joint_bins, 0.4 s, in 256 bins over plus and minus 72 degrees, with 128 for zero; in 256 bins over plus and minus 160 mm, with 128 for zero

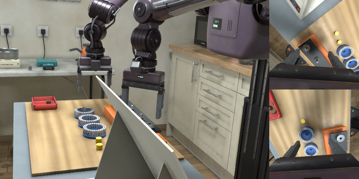R joints 105 24 -123 82 -65 17 65, 551 -151 117, -1 0 -100, -99 13 1, 92. L joints 103 35 -114 100 -72 7 23, 482 157 128, 0 0 -100, 75 -66 0, 92. Torso joints 787. Base. Camera 828 1040 435, -33 -91 -25, -94 33 5

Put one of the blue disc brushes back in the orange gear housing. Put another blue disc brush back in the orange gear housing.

121 120 123 111 134 132 114 213 122 100 131 94 127 136 152 214 127 128 128 128
